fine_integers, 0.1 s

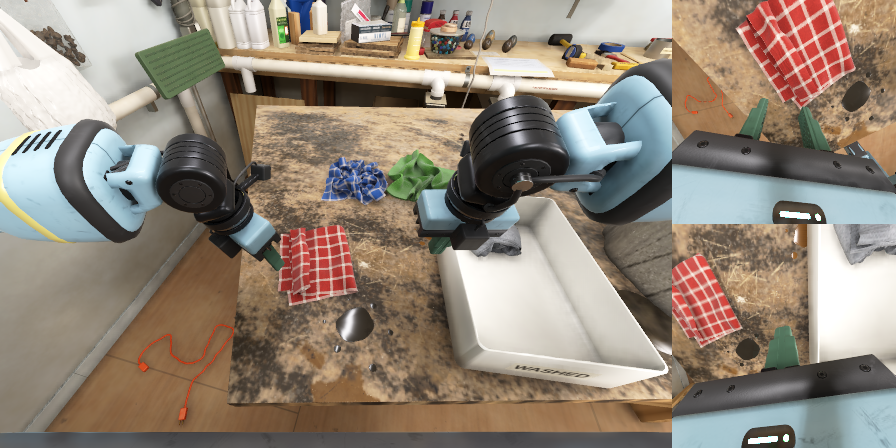R 442 -167 154, 21 0 -98, 1 -100 0, 0. L 457 125 103, 13 -20 -97, -62 -78 8, 44. Base. Head 0 47. Camera 184 0 484, 68 0 -73, 0 -100 0
44151,-16656,15393,31239,118,3315,0,45718,12535,10318,28199,-9767,2784,4393,0,0,0,-5,8208

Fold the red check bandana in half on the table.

44158,-16643,15380,31238,119,3311,176,45962,12495,9711,27327,-11352,3224,4393,-8,0,-1,-5,8233
